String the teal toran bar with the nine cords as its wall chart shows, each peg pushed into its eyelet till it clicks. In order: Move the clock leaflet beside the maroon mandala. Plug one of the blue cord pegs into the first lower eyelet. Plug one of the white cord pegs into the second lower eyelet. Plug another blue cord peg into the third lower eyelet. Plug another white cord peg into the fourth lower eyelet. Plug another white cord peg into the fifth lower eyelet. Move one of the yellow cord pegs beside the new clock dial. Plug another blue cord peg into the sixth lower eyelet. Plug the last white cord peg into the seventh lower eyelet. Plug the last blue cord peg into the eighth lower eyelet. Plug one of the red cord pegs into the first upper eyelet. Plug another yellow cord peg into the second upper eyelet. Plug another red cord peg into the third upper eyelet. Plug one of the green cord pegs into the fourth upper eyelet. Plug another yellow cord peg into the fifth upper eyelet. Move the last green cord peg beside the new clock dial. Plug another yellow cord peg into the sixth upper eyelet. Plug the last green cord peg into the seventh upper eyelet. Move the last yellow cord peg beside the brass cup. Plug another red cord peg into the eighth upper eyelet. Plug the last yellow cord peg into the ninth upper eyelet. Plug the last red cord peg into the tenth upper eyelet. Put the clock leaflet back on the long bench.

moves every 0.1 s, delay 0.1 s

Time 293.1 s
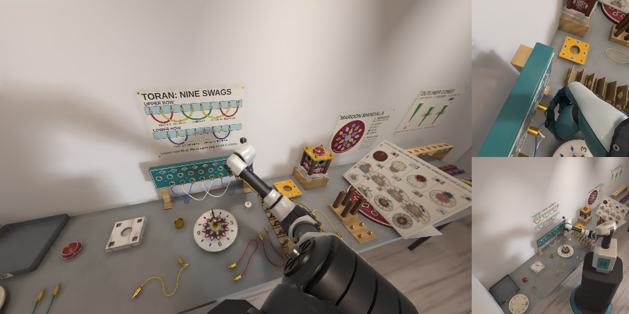C535 R507636400446580525584550520000t517542606i519550608m507545563r490542556l478541551e551611317 E455535

hold
hold
hold
hold
hold
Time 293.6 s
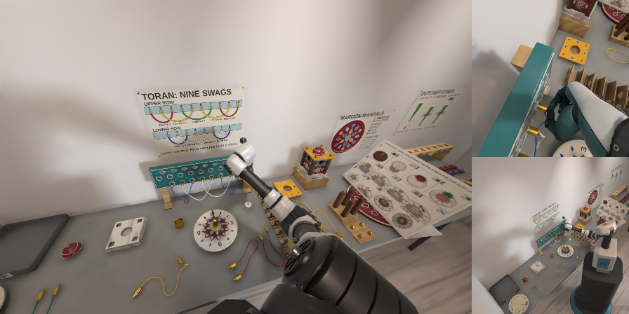C535 R507636400446580525584550520000t517542606i519550608m507545563r490543556l478541551e551611317 E455535

hold
hold
hold
hold
hold
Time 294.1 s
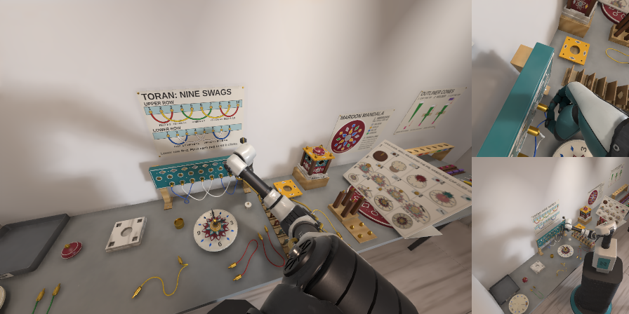C535 R507636400446580525584550520000t517542606i519550608m507545563r490543556l478541551e551611317 E455535

hold
hold
hold
hold
hold
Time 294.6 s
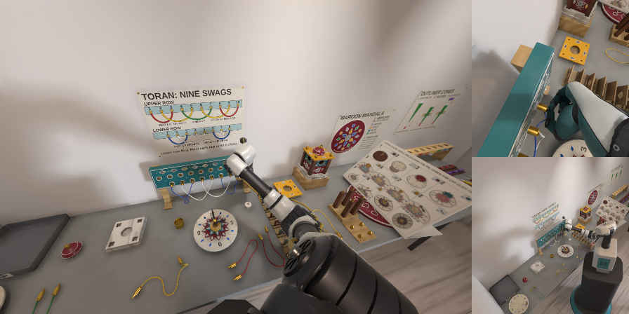C535 R507636400446580525584550520000t517542606i519550608m507545563r490543556l478541551e551611317 E455535

hold
hold
hold
hold
hold
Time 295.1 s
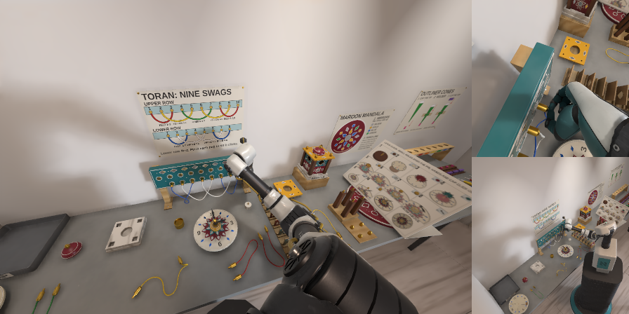C535 R507636400446580525584550520000t517542606i519550608m507545563r490543556l478541551e551611317 E455535

hold
hold
hold
hold
hold
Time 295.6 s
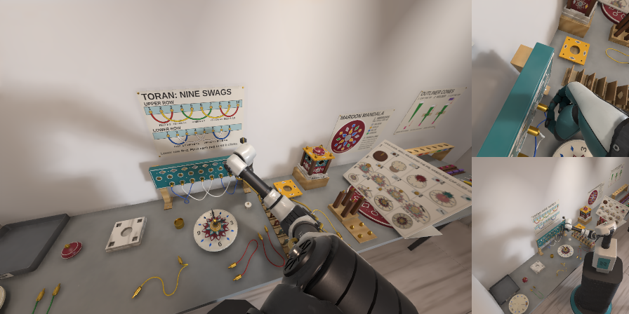C535 R507636400446580525584550520000t517542606i519550608m507545563r490543556l478541551e551611317 E455535

R499498500
R500498498t502507495i502493494m500500502r500499501l500500501
R500498497t501498498i500504498m500499505r499500504l501498503
R501497497t501489501i498514500m499499507r500496507l501498505
R505492493t501487501i498515501m499499509r500498508l501498507
R510489488501500498500t500488501i498512501
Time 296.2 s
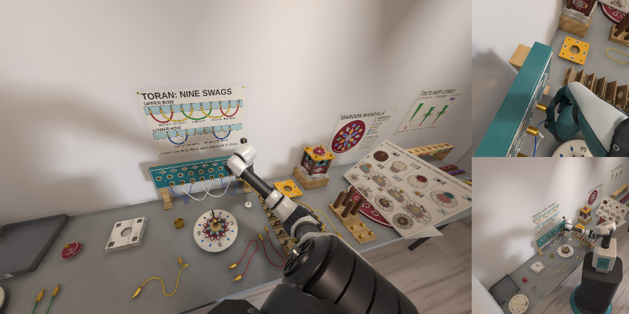C536 R508636399446580525584550520000t517539605i519555606m507544567r490542559l479540554e553610315 E455535

R512493480502499495500t500495500m500499504
R511501473504498492500i500501500m500500502r500500502
R511514463507497489500l500500501
R511524456509497487500
R511532449510497487500
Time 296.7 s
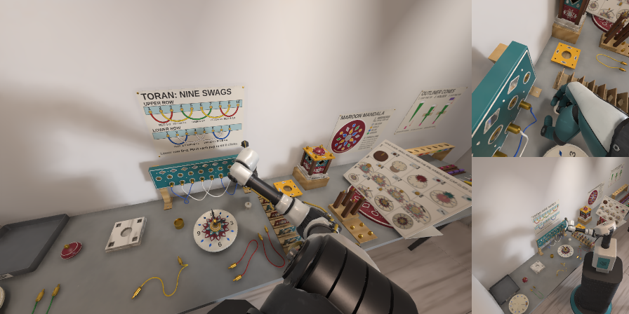C536 R513636389453584529588541524011t518528606i517566608m506543574r490540566l479539559e564609311 E455535

R512533447510497488500
R514533445510497490500
R515531445509498491500
R516529445508498491500
R516528444507498491500
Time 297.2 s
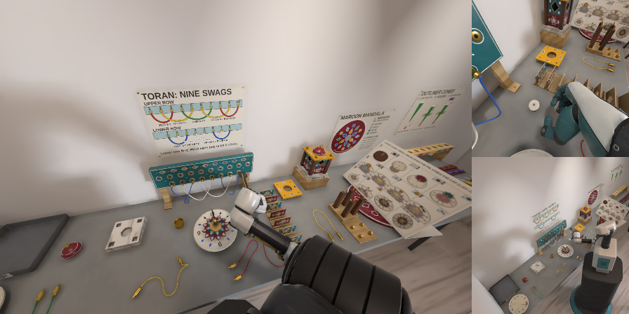C535 R520652365467586540592520533011t518528606i518566608m506543574r490540566l479539560e567624282 E455535

R515526446506498491500
R514523450505498491500
R511518459504499492500
R508513470502499494500
R503507484
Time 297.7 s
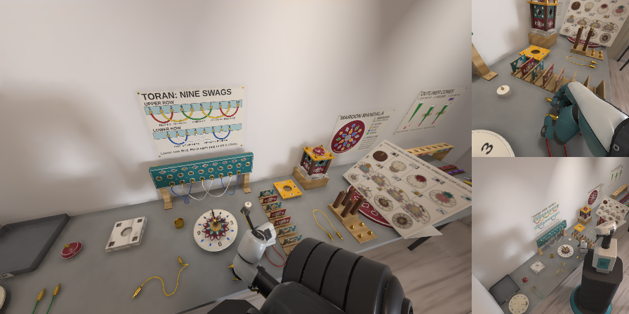C535 R527664341478586547593503537011t518528606i518566608m506543574r490540566l479539560e564627248 E455535

hold
hold
hold
hold
hold
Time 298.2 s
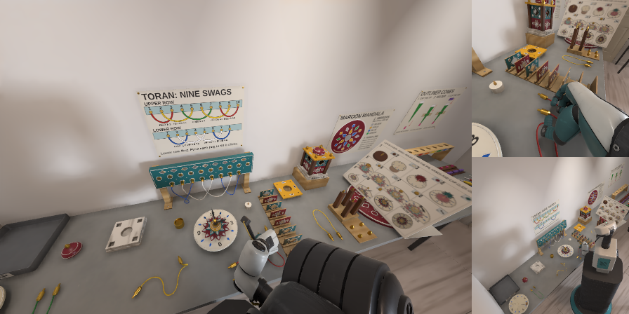C535 R528666337480586547593501537011t518528606i518566608m506543574r490540566l479539560e563627242 E455535

hold
R498499501
hold
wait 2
R501506503501499499500
R504513506
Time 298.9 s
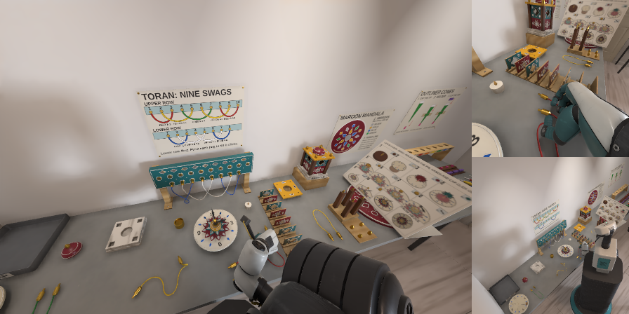C535 R528666338480586547593501537011t518528606i518566608m506543574r490540566l479539560e563627243 E455535

R505517507501498499500
R503515506
R502513505500499500500
R500512504
R499510503
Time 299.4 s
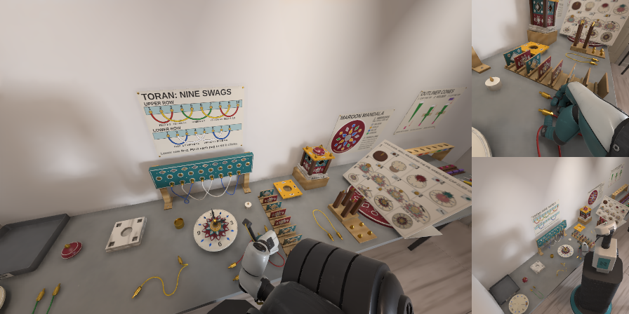C535 R530673341480585548592500539011t518528606i518566608m506543574r490540566l479539560e566626245 E455535

R498508502
R498506502
R498504502
hold
hold
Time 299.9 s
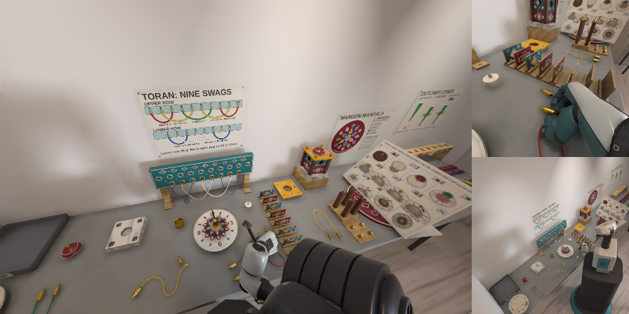C535 R530677342480586548592500539011t518528606i518566608m506543574r490540566l479539560e565627246 E455535

Rt500505500i501495500
hold
Ri500495500
Ri500495500
Ri500495500
Rt500502500i501495500
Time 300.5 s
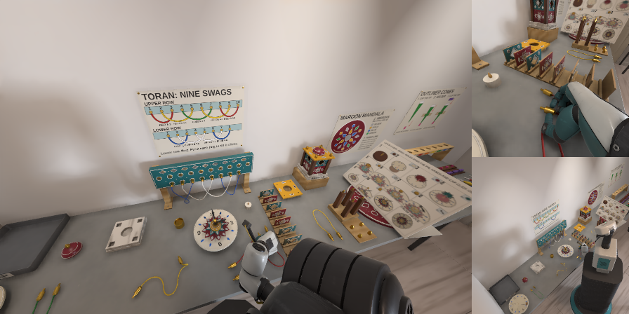C535 R530677342480586548592500539004t518533606i518561608m506543574r490540566l479539560e565627246 E455535

Rt499499500i500499500
Rt500503498i501495498m500500499r500500499l500500499
Rt500508496i501492495m500500497r500500497l501500497
Rt501510496i502490495
R499499499i502491495m500500497r500500497l501501497
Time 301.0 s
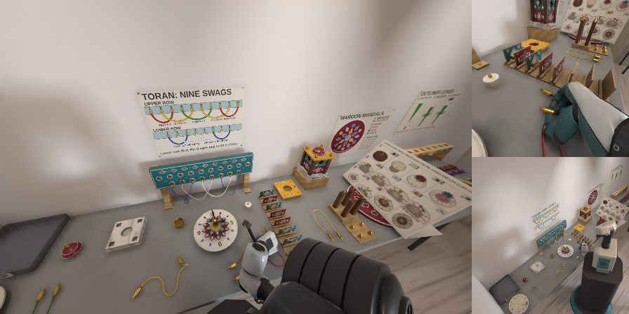C535 R530677342480586548592500539002t518533606i518557608m506543573r490541565l479539559e565627246 E455535

R499493498m500500497r500500497l501500497
R500487498501500499500m500500497r500500497
R500479499502500498500t500510496i501490495m500500497r500500497l500500498
R501475500503500497500m500500497r500500497l500500498
R499470502504500495500
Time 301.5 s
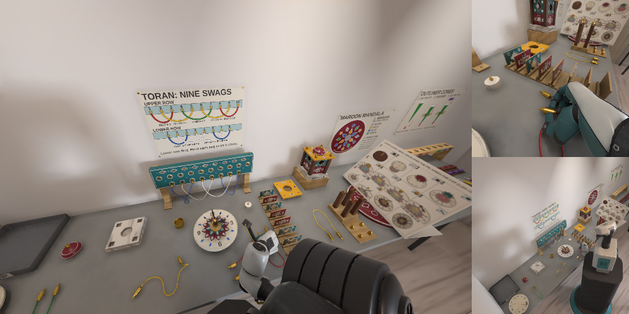C535 R531673341481585548592499539001t518534606i519557608m506544568r490540561l479539554e566626246 E455535

R499466505506501492500m500500497r500501497l500501498
R499458507508501491500
R500451506509502490500
R502444507511502489500m500501498r499501499l500501499
R502441507512504487500
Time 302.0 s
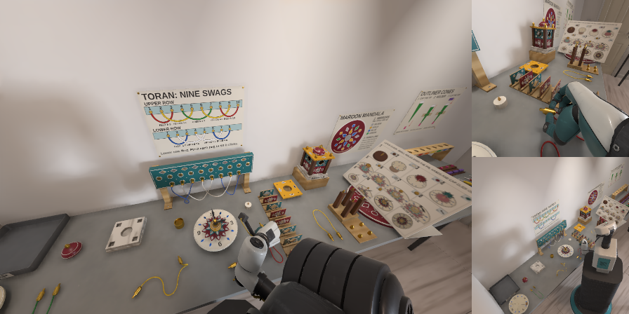C535 R532656343491582557591484538001t517534606i518557608m506544565r490541557l479540552e565627246 E455535

R503437508514505485500
R502433508516507484500t502509495r500502499l500501500
R502431508517507482500
R501432507517508483500
R500437506515508484500
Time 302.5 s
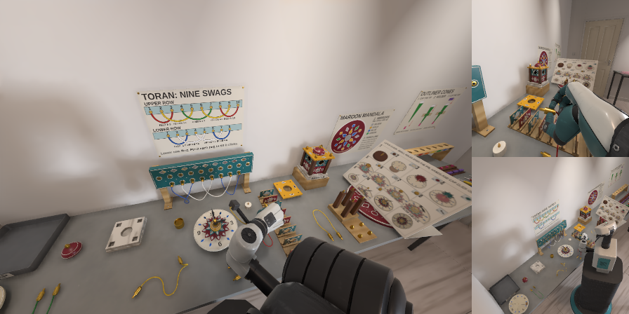C535 R535625347515566573586455523001t517534606i518557608m506545563r490543556l478542551e559630254 E455535

R498441504514508487500
R494446504510508491500
R489449504507507495500
R485451506504506497500
R483452507503506499500
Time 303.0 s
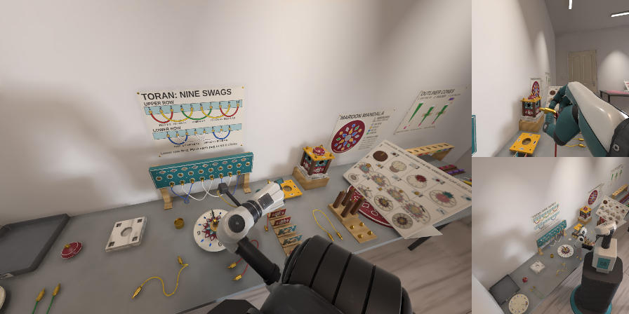C535 R534598350535547581578437502001t517534606i518557608m506545563r490543556l478542551e550633270 E455535

R485458507
R486464506500503502500
R487471505498500504500
R485475504496498506500
R484476504496496506500
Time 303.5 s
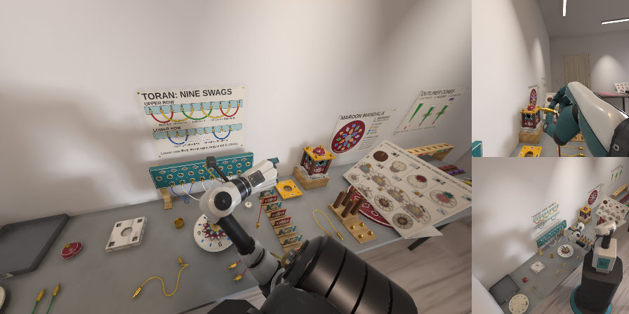C535 R528579353540547579579438497001t517534606i518557608m506545563r490543556l478542551e530633286 E455535

R483477504496495506500
R485480504497496505500
R489485503498497504500
R494491501
hold
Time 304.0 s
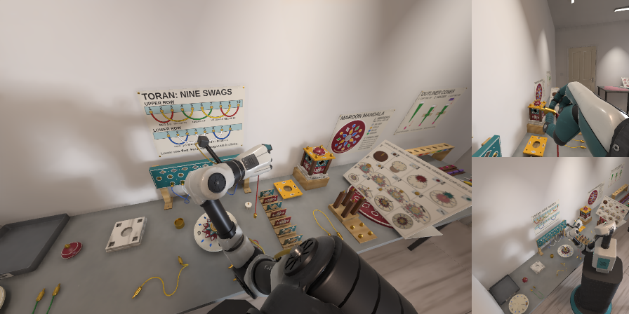C535 R521570355531555578584446505001t517534606i518557608m506545563r490543556l478542551e513628293 E455535

hold
hold
hold
hold
R499499497
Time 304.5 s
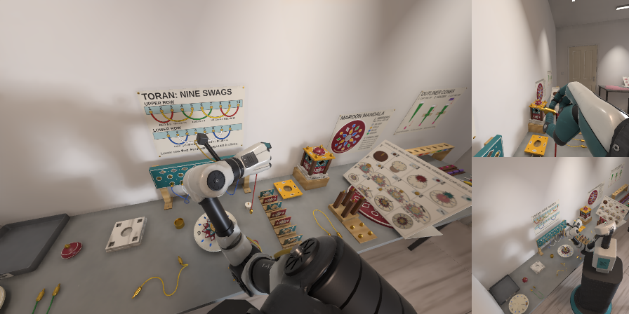C535 R521570356530555578584447506001t517534606i518557608m506545563r490543556l478542551e511628294 E455535

hold
hold
R500498499
R500498499
hold
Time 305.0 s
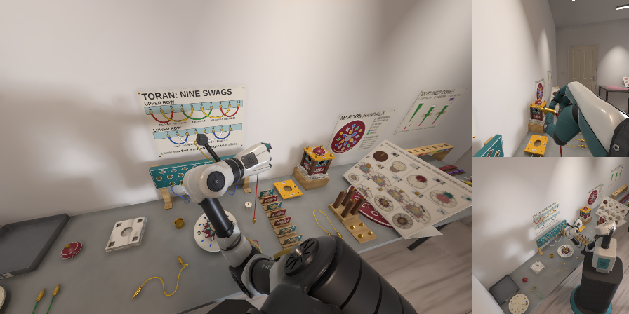C535 R521570355530555578584447506001t517534606i518557608m506545563r490543556l478542551e511628293 E455535

hold
hold
B500501500
B502507500
B506517500
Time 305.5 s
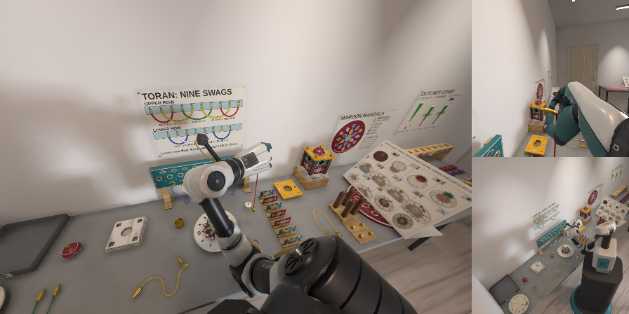C536 R521570355530555578584447506001t517534606i518557608m506545563r490543556l478542551e511628293 E455535

B510529499
B514539499
B517549499
B520557500
B521561499
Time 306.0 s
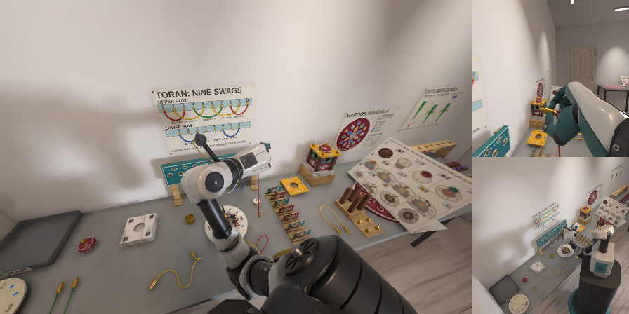C536 R520570354530555578584447506001t517534606i518557608m506545563r490543556l478542551e508628292 E455535

B522563499
B522563499
B522562499
B520557499
B518550500
